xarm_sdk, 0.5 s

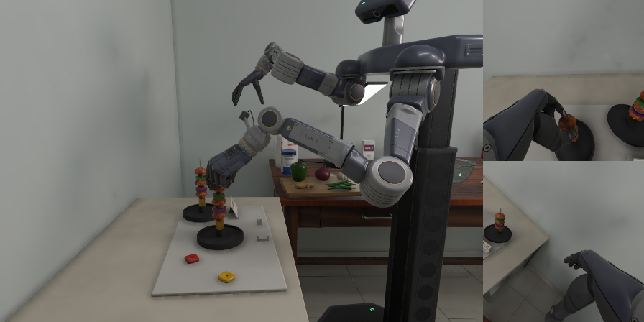R 451 -378 383, 0 0 -100, 100 0 0, 96, tips 15 -12 123, 21 106 124, 4 106 125, -13 107 122, -28 104 102. L 609 164 178, 15 -40 -90, -94 -35 0, 18, tips 14 -23 124, 16 -67 125, 6 -45 63, -10 -42 56, -22 -41 51. Base. Camera 633 1039 441, -10 -97 -22, -99 11 -2
right.set_servo_cartesian([451.0, -378.2, 383.1, -179.8, 0.1, 90.0])
right.set_gripper_position(850)
right.move_thumb(15.0, -12.0, 123.1)
right.move_index(21.1, 105.7, 124.2)
right.move_middle(4.0, 106.3, 125.3)
right.move_ring(-12.5, 106.7, 121.6)
right.move_little(-28.1, 104.4, 102.2)
left.set_servo_cartesian([608.6, 164.3, 177.7, 179.9, -25.4, -69.7])
left.set_gripper_position(159)
left.move_thumb(14.5, -23.1, 124.1)
left.move_index(15.5, -67.2, 125.1)
left.move_middle(6.5, -44.9, 63.0)
left.move_ring(-9.9, -42.3, 56.0)
left.move_little(-21.7, -41.2, 51.0)
base.move(0.0, 0.0, 0.0)

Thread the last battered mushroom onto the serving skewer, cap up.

right.set_servo_cartesian([450.9, -378.2, 383.1, -179.9, 0.0, 90.0])
right.move_thumb(14.9, -12.0, 123.1)
left.set_servo_cartesian([608.4, 165.1, 176.9, 179.9, -25.3, -69.8])
left.set_gripper_position(192)
left.move_thumb(14.7, -19.8, 124.2)
left.move_index(15.3, -70.5, 125.4)
left.move_ring(-9.9, -41.6, 56.0)
left.move_little(-21.3, -41.2, 51.0)
